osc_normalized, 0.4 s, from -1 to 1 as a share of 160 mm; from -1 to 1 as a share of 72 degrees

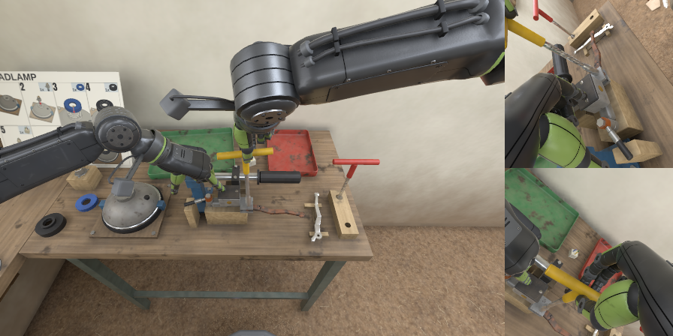R 430 11 1042, -1 -2 -100, 100 10 -1, 8, tips 17 39 122, 23 62 123, 4 62 123, -10 40 66, -21 39 59. L 440 127 918, 14 1 -99, -9 100 0, 70, tips 15 12 123, 16 -101 125, 6 -44 75, -10 -40 67, -21 -39 60. Base. Head 0 47. Camera 103 1 1355, 68 0 -73, 0 -100 0

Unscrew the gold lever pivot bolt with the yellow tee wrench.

[0.004, -0.011, 0.005, 0.002, -0.002, 0.447, 0.99, 0.000, 0.000, 0.000, 0.000, 0.000, 0.000, 0.000, 0.000, 0.000, 0.000, 0.000, 0.000, 0.000, 0.000, 0.000, 0.000, 0.000, 0.000, 0.000, 0.000, 0.000, -0.46, 0.000, 0.000, 0.000, 0.000, 0.000, 0.000, 0.000, 0.000, 0.000, 0.000, 0.000, 0.000, 0.000, 0.000, 0.000, 0.000, 0.000, 0.000, 0.000, 0.000]
